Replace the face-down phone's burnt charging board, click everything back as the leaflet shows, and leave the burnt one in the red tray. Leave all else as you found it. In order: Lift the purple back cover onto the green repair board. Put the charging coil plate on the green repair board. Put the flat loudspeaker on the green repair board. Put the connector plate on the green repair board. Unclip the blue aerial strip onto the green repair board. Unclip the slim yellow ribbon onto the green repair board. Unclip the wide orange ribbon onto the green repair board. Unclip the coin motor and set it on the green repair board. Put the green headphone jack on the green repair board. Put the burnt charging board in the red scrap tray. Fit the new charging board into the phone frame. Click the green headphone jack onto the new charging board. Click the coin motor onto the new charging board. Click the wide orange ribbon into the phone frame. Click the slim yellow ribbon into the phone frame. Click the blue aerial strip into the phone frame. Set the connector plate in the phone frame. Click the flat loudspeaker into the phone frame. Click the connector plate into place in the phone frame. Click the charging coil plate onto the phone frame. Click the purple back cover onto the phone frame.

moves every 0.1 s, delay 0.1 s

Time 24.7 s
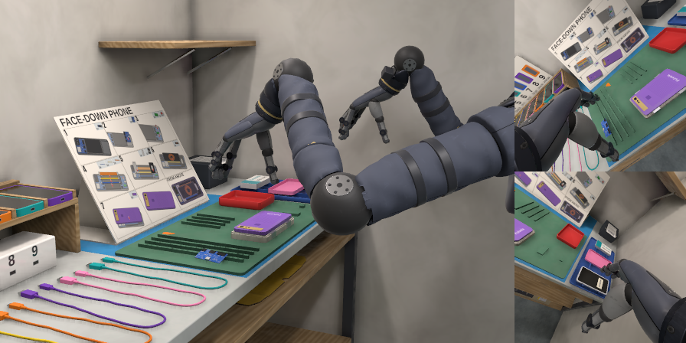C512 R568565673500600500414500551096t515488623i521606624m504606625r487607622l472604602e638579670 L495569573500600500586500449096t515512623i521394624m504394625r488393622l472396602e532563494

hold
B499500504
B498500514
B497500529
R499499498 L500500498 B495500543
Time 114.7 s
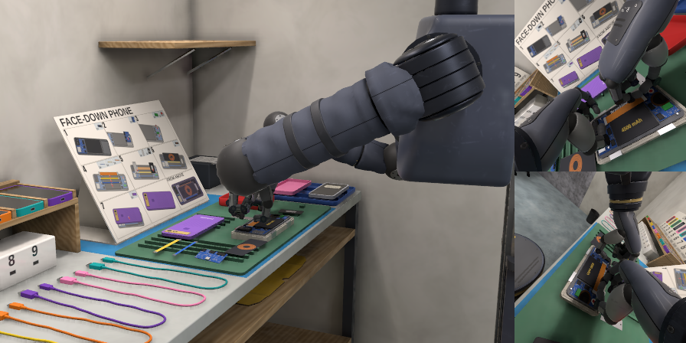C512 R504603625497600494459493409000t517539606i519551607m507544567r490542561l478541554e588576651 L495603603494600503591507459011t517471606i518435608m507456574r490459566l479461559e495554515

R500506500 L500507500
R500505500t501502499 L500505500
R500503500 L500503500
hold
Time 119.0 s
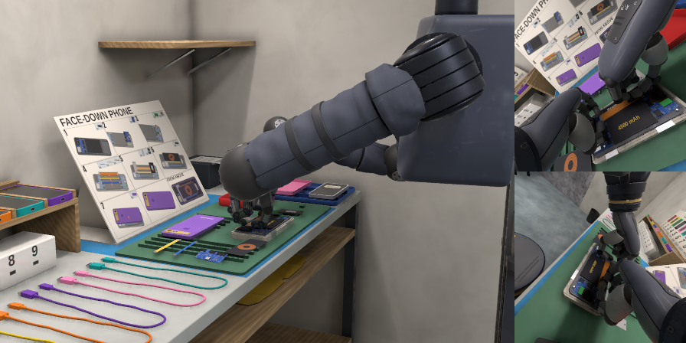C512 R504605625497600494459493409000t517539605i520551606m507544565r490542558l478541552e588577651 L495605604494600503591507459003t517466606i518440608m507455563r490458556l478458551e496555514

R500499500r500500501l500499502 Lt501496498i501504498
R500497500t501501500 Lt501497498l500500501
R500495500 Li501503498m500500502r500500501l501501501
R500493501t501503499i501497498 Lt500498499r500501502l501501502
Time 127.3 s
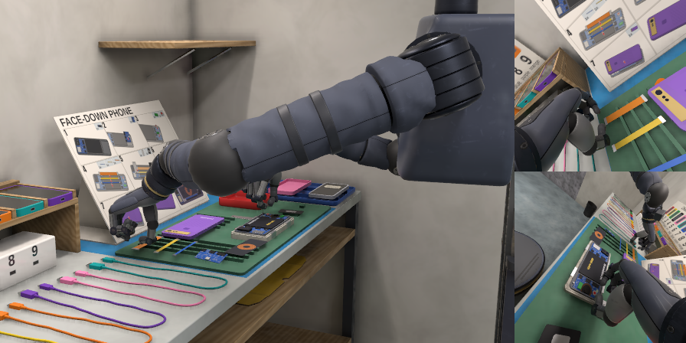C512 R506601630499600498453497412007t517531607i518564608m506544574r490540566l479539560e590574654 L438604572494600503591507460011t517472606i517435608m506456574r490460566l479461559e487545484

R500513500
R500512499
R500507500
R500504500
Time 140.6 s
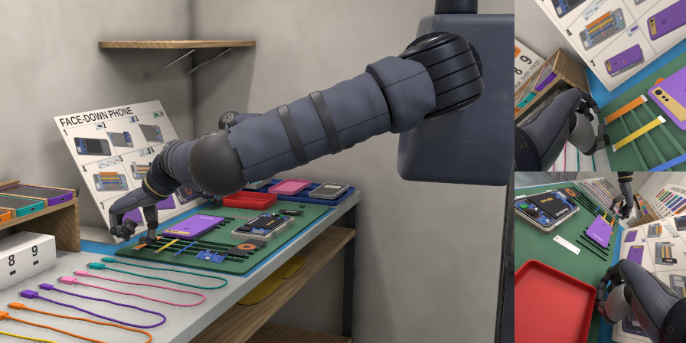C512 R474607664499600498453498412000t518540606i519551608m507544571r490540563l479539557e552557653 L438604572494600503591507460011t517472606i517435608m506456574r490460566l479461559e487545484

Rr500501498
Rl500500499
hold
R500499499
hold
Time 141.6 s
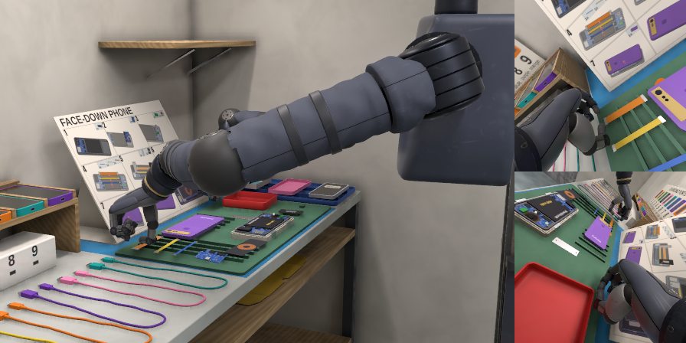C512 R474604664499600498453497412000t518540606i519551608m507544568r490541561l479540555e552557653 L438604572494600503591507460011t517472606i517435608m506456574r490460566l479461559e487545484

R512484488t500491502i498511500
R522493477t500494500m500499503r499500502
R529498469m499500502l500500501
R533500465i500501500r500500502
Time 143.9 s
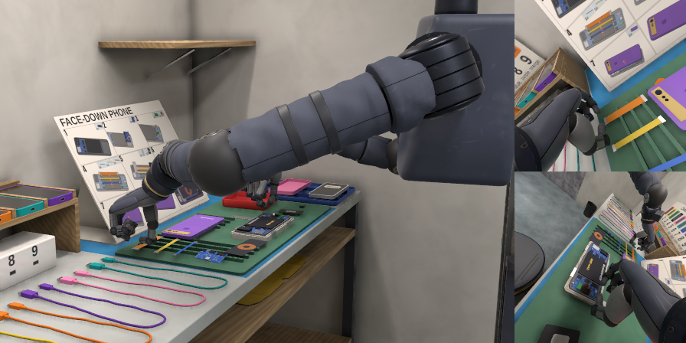C512 R506598630499600498453497412008t517530606i518564608m507543574r490540566l478539559e589573655 L438604572494600503591507460011t517472606i517435608m506456574r490460566l479461559e487545484

R499492516
R498496530
R496499541
R496504543
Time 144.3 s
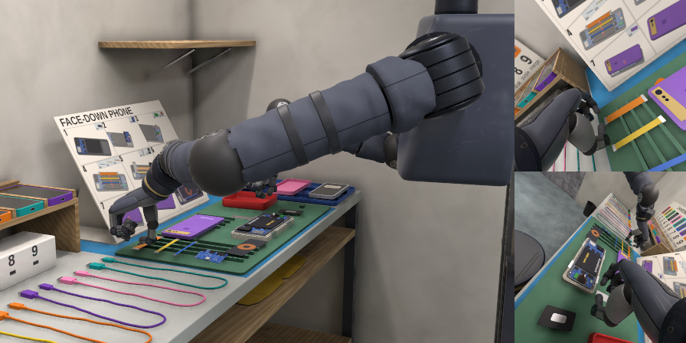C512 R504596641499600498453497412008t517530606i518564608m507543574r490540566l478539559e588570658 L438604572494600503591507460011t517472606i517435608m506456574r490460566l479461559e487545484

R496510539
R498516528
R499519517
R500518508
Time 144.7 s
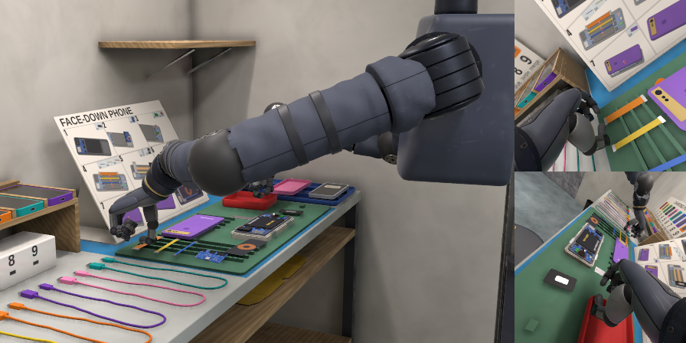C512 R503602654499600497453497412008t517530606i518564608m507543574r490540566l478539559e587568659 L438604572494600503591507460011t517472606i517435608m506456574r490460566l479461559e487545484

R500513502
R500507500
R500505499t500500502
hold
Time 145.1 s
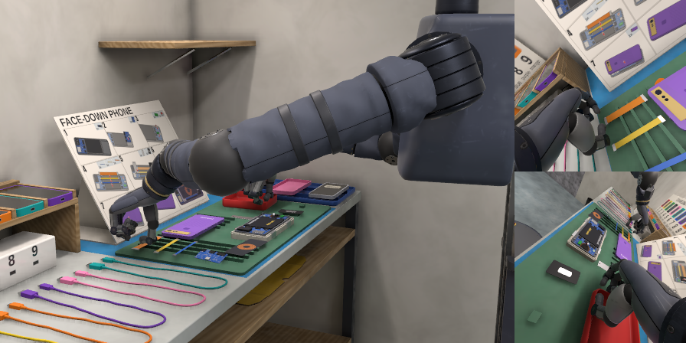C512 R503605655499600498453498412007t517531604i518564608m507543574r490540566l478539559e586568659 L438604572494600503591507460011t517472606i517435608m506456574r490460566l479461559e487545484

hold
Rt500499503
hold
Rt500498503
Rt500498503
hold
Rt500498504
hold
R497507497
R495508495
R495510494t499497503
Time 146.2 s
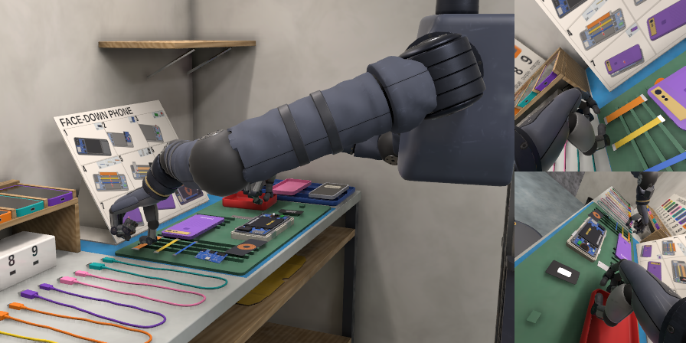C512 R503605655499600498453498412007t518531606i518564608m507543574r490540566l478539559e586568659 L438604572494600503591507460011t517472606i517435608m506456574r490460566l479461559e487545484

R495511494t499498503
hold
R497511497t498499504
Rt500501500
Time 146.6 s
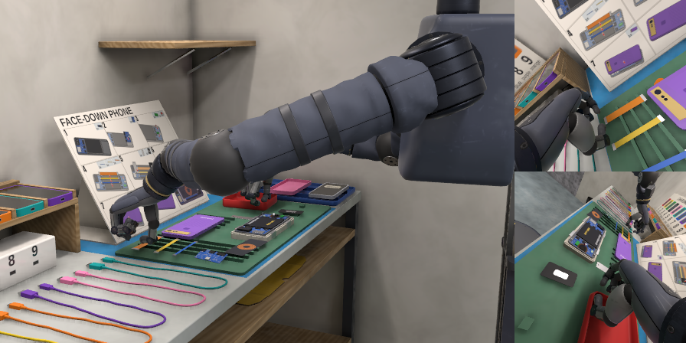C512 R502606653499600498453498412010t517529608i518564608m507543574r490540566l478539559e585569658 L438604572494600503591507460011t517472606i517435608m506456574r490460566l479461559e487546484

Rt500502498
hold
Rt500501498
R500500500
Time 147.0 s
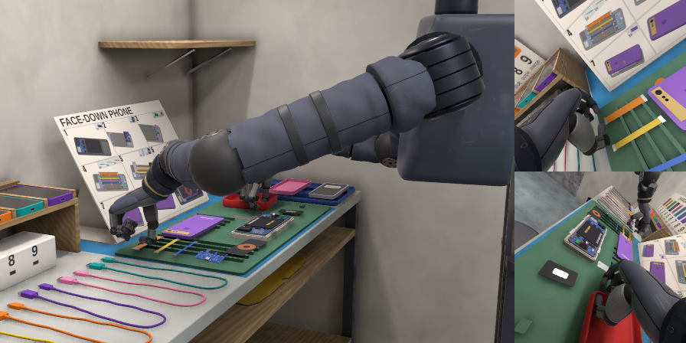C512 R501607653499600498453497412008t517530608i518564608m507543574r490540566l478539559e584570658 L438604572494600503591507460011t517472606i517435608m506456574r490460566l479461559e487545484

hold
hold
hold
hold
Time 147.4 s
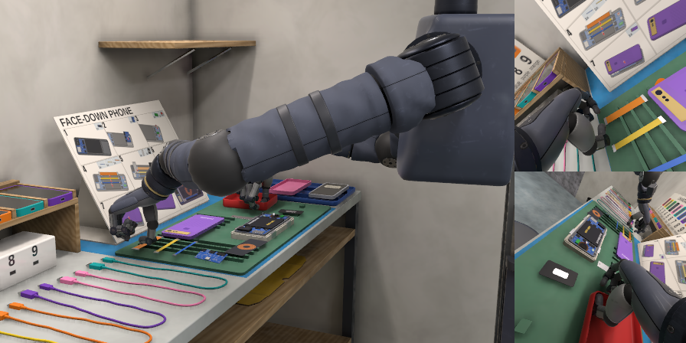C512 R501607653499600498453497412008t517531607i518564608m507543574r490540566l478539559e585570658 L438604572494600503591507460011t517472606i517435608m506456574r490460566l479461559e487545484

R500502500
R500504500
R501506500
R501506500
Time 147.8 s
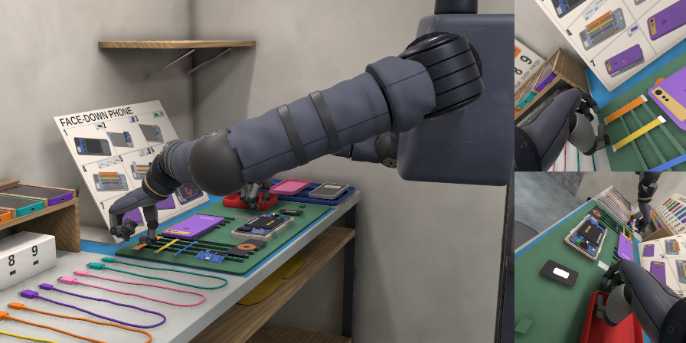C512 R501608653499600498453497412008t517531606i518564608m507543574r490540566l478539559e585570657 L438604572494600503591507460011t517472606i517435608m506456574r490460566l479461559e487545484

R500505500
R500506500
Rt501500501
hold
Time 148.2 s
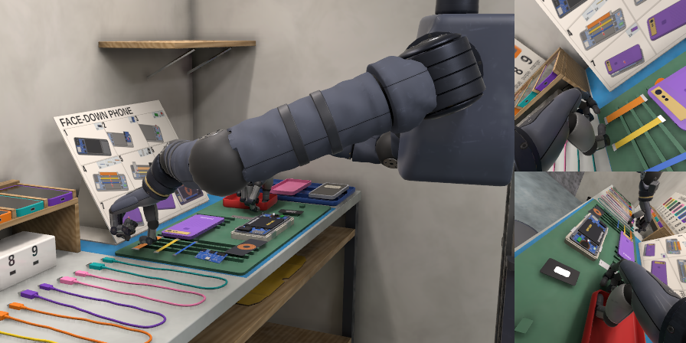C512 R501609653498600498453498412008t517531605i518564608m506544573r490540566l478539559e585570657 L438604572494600503591507460011t517472606i517435608m506456574r490460566l479461559e487545484

Rm499500501
Rt501500502
Rt500503501i500497500
R500503500t500504501i500496500m500500501
R500500500i500496500
Rt500499501i500496500
Rt500497500i500495500
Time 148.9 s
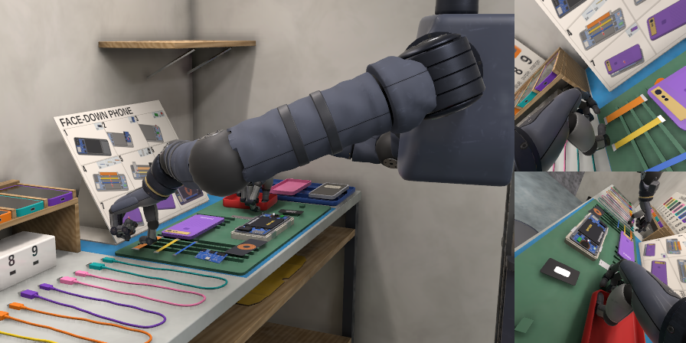C512 R501609653499600498453498412004t517533606i518561608m506544574r490540566l478539559e585570657 L438604572494600503591507460011t517472606i517435608m506456574r490460566l479461559e487546484

hold
Ri500495500
Ri501495500
Ri500497500
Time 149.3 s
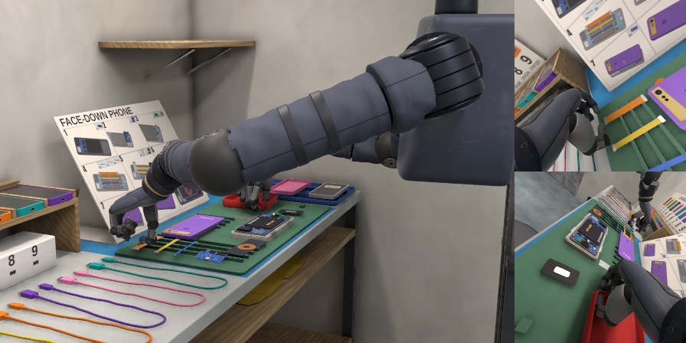C512 R501609653499600498453498412003t517531606i519555608m506544574r490540566l478539559e585570657 L438604572494600503591507460011t517472606i517435608m506456574r490460566l479461559e487545484

Rt501503500i501498498m500500499r500500499
Rt501505499i501498497m500500497r500500497l501500497
R500499500
R500497500i500498499m500500497r500500497
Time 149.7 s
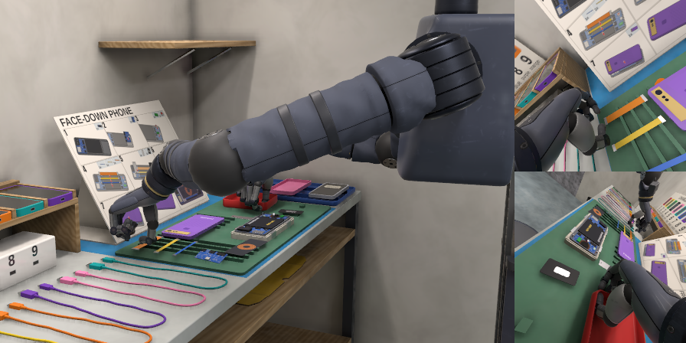C512 R501609653499600498453498412000t518534605i520552606m506544572r490540564l479539558e585570657 L438604572494600503591507460011t517472606i517435608m506456574r490460566l479461559e487545484

R500495499t500502499m500500497r500500497l501501498
R500493499i500497500m500500497l501501498
R500492500t500502500m500500497r500500497l500500498
R500491501t500503499m500500497l500500498
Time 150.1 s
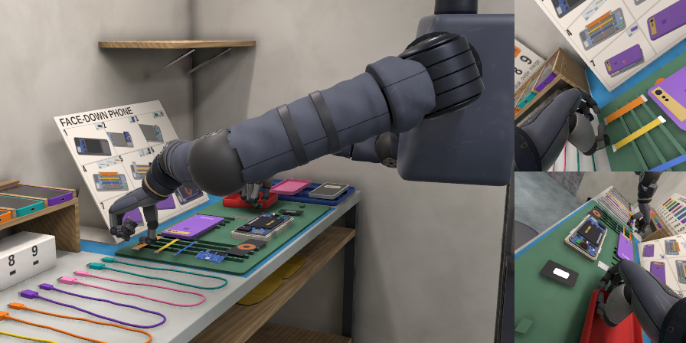C512 R501607653499600498453497412000t518536605i519551606m506544569r490540561l479540555e585570658 L438604572494600503591507460011t517472606i517435608m506456574r490460566l479461559e487545484

Ri500497499m500500497r500501498l500501498
hold
Rt501504499i501496498m500501498r500501499l500501499
Rr500501499
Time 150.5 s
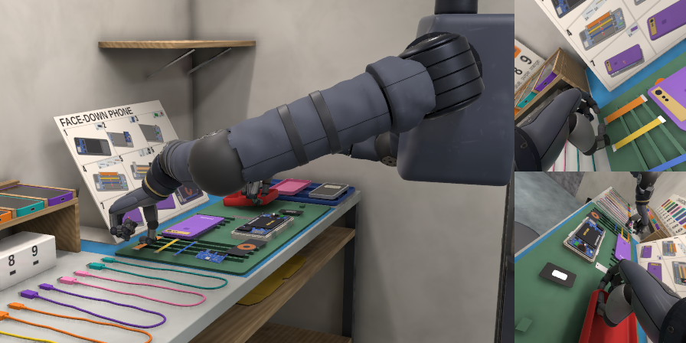C512 R501605653499600498453497412000t517536606i519551607m506544565r490541559l479541553e585569658 L438604572494600503591507460011t517472606i517435608m506456574r490460566l479461559e487545484

hold
hold
Rr499501499
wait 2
R500487499t500502499i500498499
R501476498t500500499i500499500r501500500
R502477493t500498500i500501500
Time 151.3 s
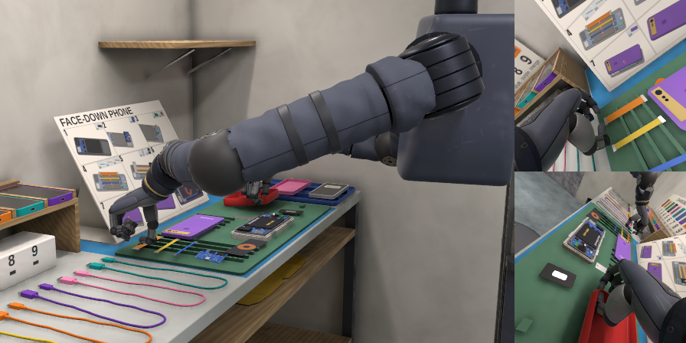C512 R501603653499600498453497412000t518536606i520551607m506545564r490542557l478541552e585568658 L438604572494600503591507460011t517472606i517435608m506456574r490460566l479461559e487545484

R503485484t500497500i500503500
R505492472t500496501i500505500
R507498462t500493501i499511500m500499503r499499502l500500502
R508503459t500497500m500499505r500497503
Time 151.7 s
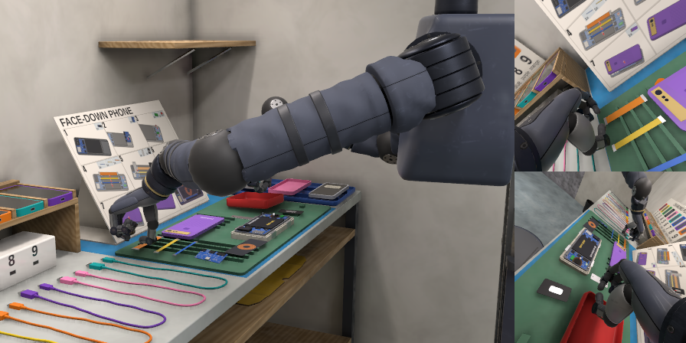C512 R502596646499600498453498412002t517532606i520553607m506545564r491542558l478541552e586568659 L438604572494600503591507460011t517472606i517435608m506456574r490460566l479461559e487545484

R507505463t500500499i498506500m500500506r500499506l500498505
R505507473m500500506
R503509483t500502500m500500505l501499504
R501509492m500500502r500500502
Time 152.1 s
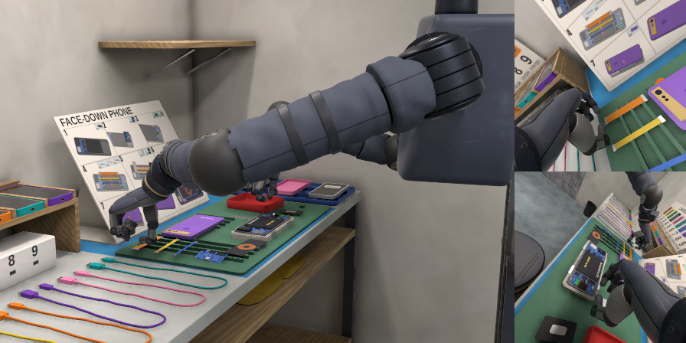C512 R505598631499600498453498412008t517530606i518563608m506544572r490540563l478539557e590573655 L438604572494600503591507460011t517472606i517435608m506456574r490460566l479461559e487545484

R500506498m500500502r500500502l500500502
R500503500l500500501
hold
hold
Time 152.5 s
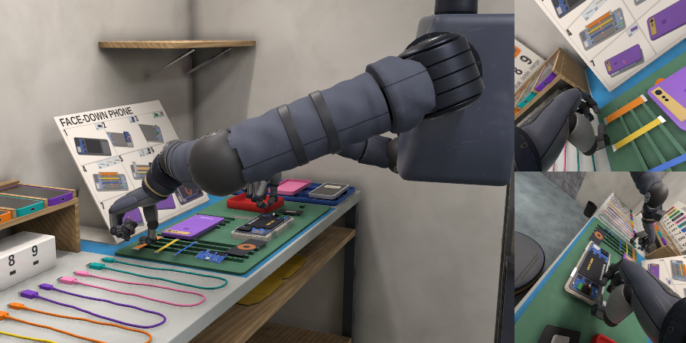C512 R506601629499600498453497412007t517531606i518563608m506544574r490540565l479539559e590573655 L438604572494600503591507460011t517472606i517435608m506456574r490460566l479461559e487545484

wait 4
R500494500e498501499
R499488501
R495488506
R490492512
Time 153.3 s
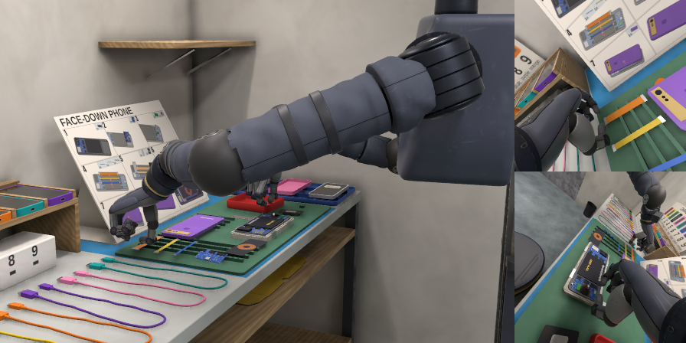C512 R505598629499600498453497412007t517531606i518563608m506544574r490541566l479539559e589573655 L438604572494600503591507460011t517472606i517435608m506456574r490460566l479461559e487546484

R481496522
R473499531
R470500535
R469500535
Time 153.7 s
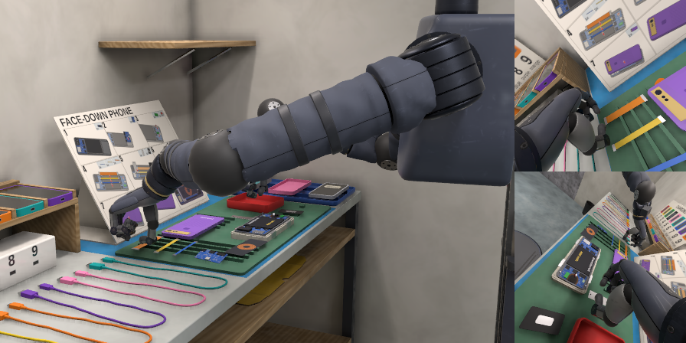C512 R498596638499600497453497412007t517531606i518563608m506544574r490541566l479539559e581570656 L438604572494600503591507460011t517472606i517435608m506456574r490460566l479461559e487545484

R470499534
R470500534
R472504532
R475510529
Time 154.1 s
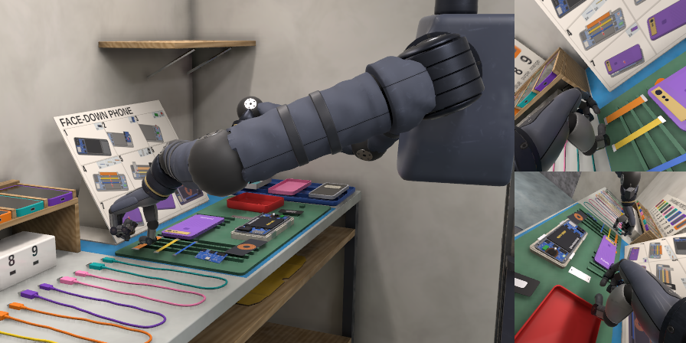C512 R483597655499600497453497412007t517531606i518563608m506544574r490541566l479539559e563562657 L438604572494600503591507460011t517472606i517435608m506456574r490460566l479461559e487545484

R482516521
R489519513
R495518506
R498513502
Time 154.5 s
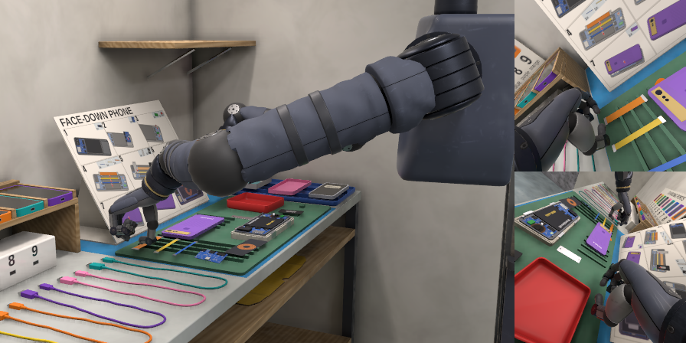C512 R477603663499600497453497412007t517531606i518563608m506544574r490541566l479539559e555559654 L438604572494600503591507460011t517472606i517435608m506456574r490460566l479461559e487545484

R500507500
hold
hold
hold
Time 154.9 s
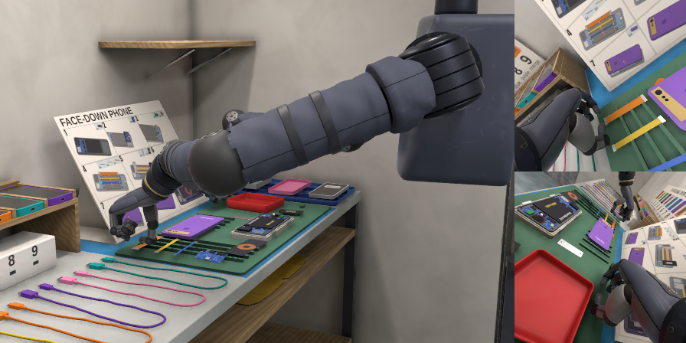C512 R476606663499600498453497412007t517531606i518563608m506544574r490541566l479539559e555559654 L438604572494600503591507460011t517472606i517435608m506456574r490460566l479461559e487545484

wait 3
R502500497
R504500495
R505500494
R504500495
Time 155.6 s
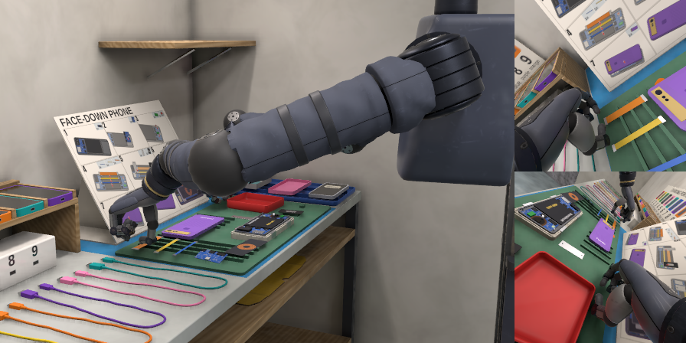C512 R477606662499600498453497412007t517531606i518563608m506544574r490541566l479539559e557560654 L438604572494600503591507460011t517472606i517435608m506456574r490460566l479461559e487545484

hold
hold
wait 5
R501505499
R501509498
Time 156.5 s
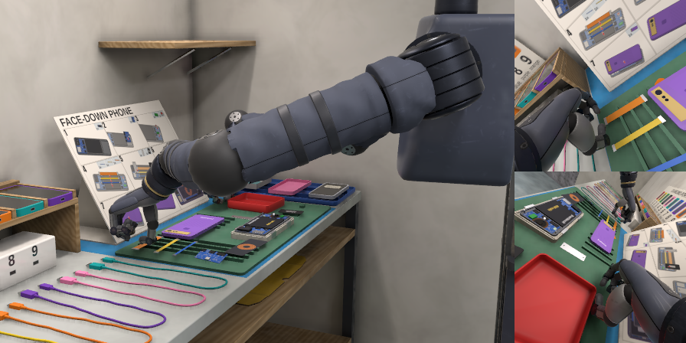C512 R478606661499600498453497412007t517531606i518563608m506544574r490541566l479539559e558561654 L438604572494600503591507460011t517472606i517435608m506456574r490460566l479461559e487545484

R501509498
R501507499
R501505499t500499500
R500503499
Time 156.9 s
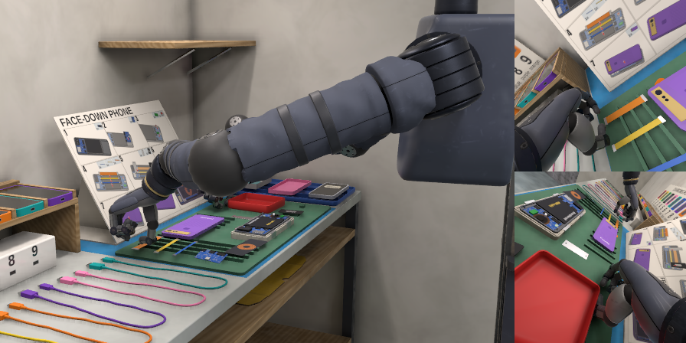C512 R479610660499600498453497412007t517531606i518563608m506544574r490541566l479539559e559562654 L438604572494600503591507460011t517472606i517435608m506456574r490460566l479461559e487545484

hold
R500502500
Rt501500501i500501501
hold
Rt500503501i500497501
R500501499t500505500i500496500
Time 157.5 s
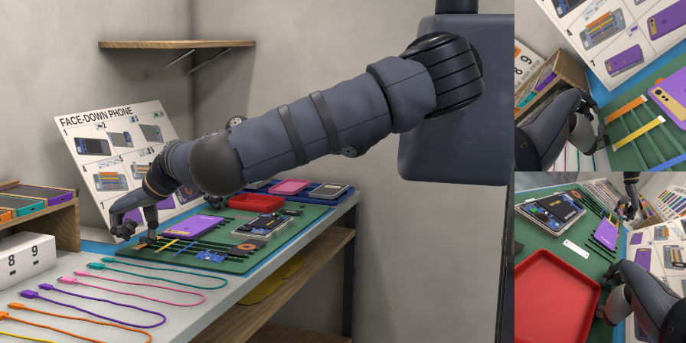C512 R478610660499600498453497412007t517531606i518563608m506544574r490541566l479539559e558562653 L438604572494600503591507460011t517472606i517435608m506456574r490460566l479461559e487545484

Ri500495500
R500501500i500495500
Ri500495500
Rt500501500i500495500
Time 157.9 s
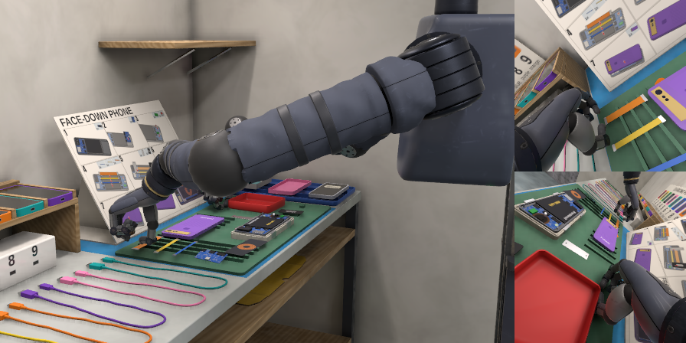C512 R478610660499600498453497412000t517536606i518558608m506544574r490541566l479539559e558563653 L438604572494600503591507460011t517472606i517435608m506456574r490460566l479461559e487546484

Rt500496500i501495500
Ri500495500
Rt500499500i500499500
Rt500504499i500498498m500500498r500500499l500500499
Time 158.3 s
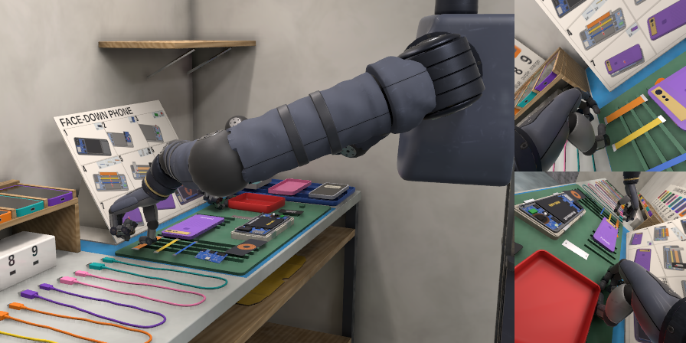C512 R478610660499600498453497412001t517533606i519554608m506544574r490541566l479539559e558562653 L438604572494600503591507460011t517472606i517435608m506456574r490460566l479461559e487545484

R501501501t501506499i501498498m500500497r500500497l501500497
R501499501i501497498m500500497
R500497500i500499500m500500497r500500497l501500497
R500495499m500500497r500500497l500500498
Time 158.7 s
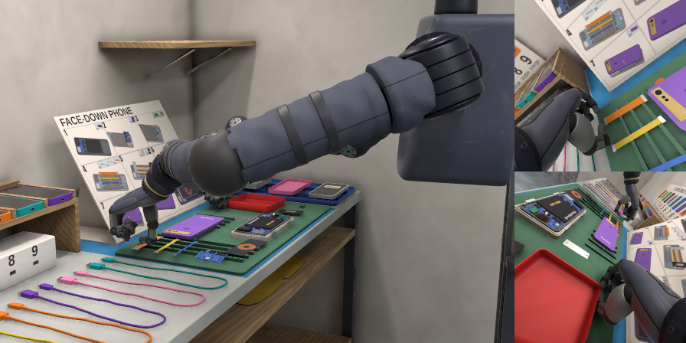C512 R479610660499600498453497412000t518538605i520552606m506544571r491540562l479539556e559562654 L438604572494600503591507460011t517472606i517435608m506456574r490460566l479461559e487545484

R500493499m500500497
R500492500t500501500i500499500m500500497r499501498l500501499
R500491500t500502500i500498500l500501499
R500494500t500502499m500500498r500501498l500501499
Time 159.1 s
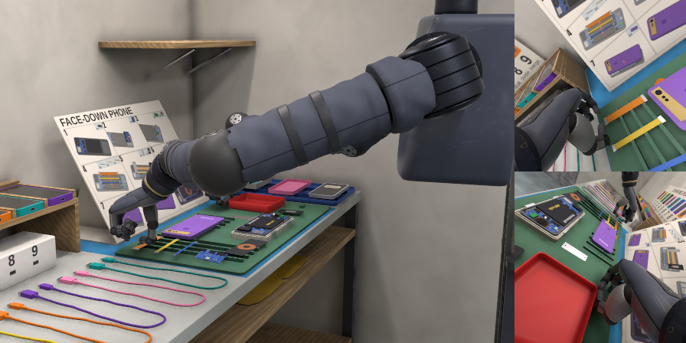C512 R479607660499600498453497412000t518539605i519552607m506544567r490541560l479540555e559562654 L438604572494600503591507460011t517472606i517435608m506456574r490460566l479461559e487545484

Rt500503499i500497499r500501498l500501498
Rm500501498
Rt500501500i500499500
Rt500501500i500499500m500500501r500500501l500500501
hold
Rt500502499i500498499m500499502r500500502
Rm500500502l501499501
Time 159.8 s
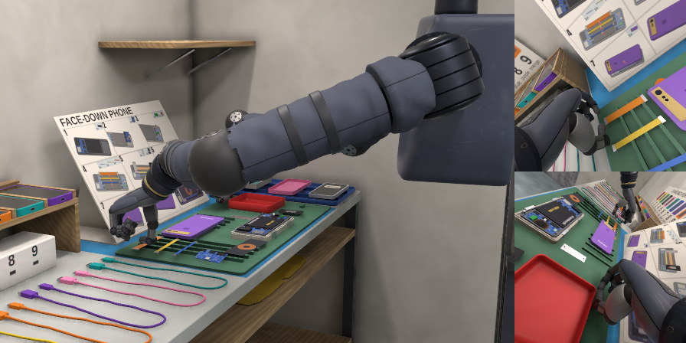C512 R478606660499600498453497412000t518539606i519551607m507544566r490542559l478541554e559562654 L438604572494600503591507460011t517472606i517435608m506456574r490460566l479461559e487545484

hold
hold
R500486500t500501499i500499499m500500501r500499501l500500501
R501474499t500497500i499505500m500500502r500500502l500500502
R505474495t500493500i499510500r500500502l500499504
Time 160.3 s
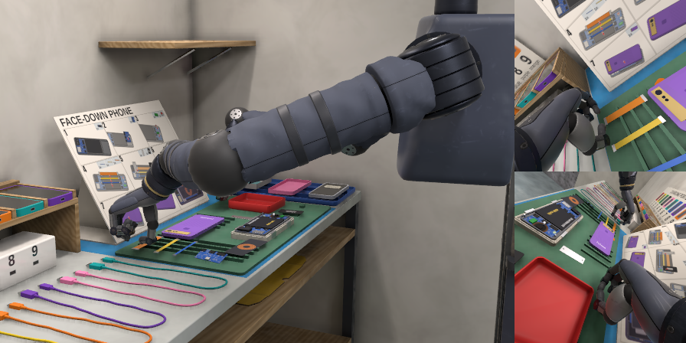C512 R478602660499600498453497412000t517539606i519551607m507544568r490541561l479540555e559561655 L438604572494600503591507460011t517472606i517435608m506456574r490460566l479461559e487546484

R510484489t500492502i498511501m500500502r500500502l500499504
R518492480t500495501m500500502r500500502
R525497472m500500502r500500502
R528500468i500501500m500500502r500500502
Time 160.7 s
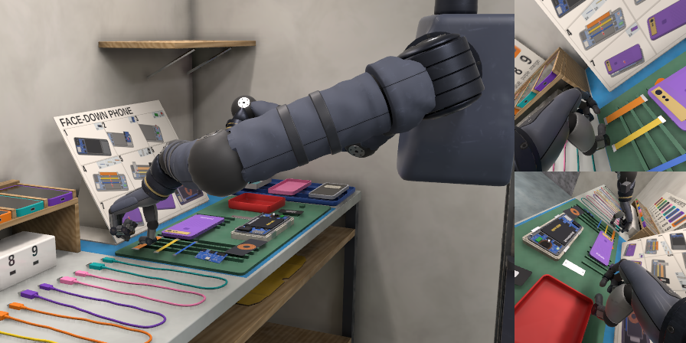C512 R484596654499600498453498412007t517531607i518562608m507544571r490541564l478539559e564563657 L438604572494600503591507460011t517472606i517435608m506456574r490460566l479461559e487545484

R529500468m500500502
R529500468r500499501
R528501468m499500502r500499501
R526503470
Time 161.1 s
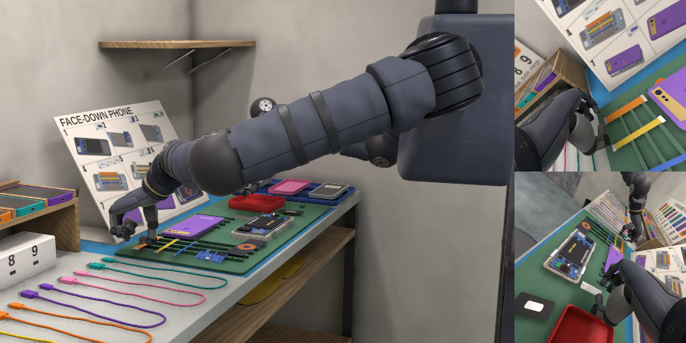C512 R496596640498600498453498412007t517531607i518563608m507544573r490541565l478539559e578569656 L438604572494600503591507460011t517472606i517435608m506456574r490460566l479461559e487545484

R523505473m500500501
R517507481
R510509489
R504509495
